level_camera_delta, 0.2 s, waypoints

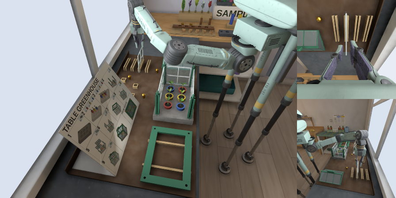R -69 569 1107, 3 98 17, -98 0 20, 20. Base. Camera 750, -2 69 72, 100 2 0

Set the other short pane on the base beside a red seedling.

R500544497500500500504 B500500500
